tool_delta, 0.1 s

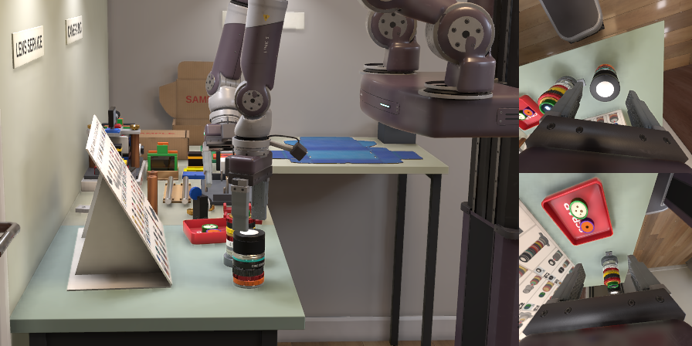R -58 407 1832, 9 88 -48, 98 0 17, 77. L -10 415 1544, -1 100 0, -37 0 -93, 78. Base. Camera 542, 0 21 98, 100 -2 0

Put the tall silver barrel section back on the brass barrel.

R500500500 L499500511500500495491 B500500500
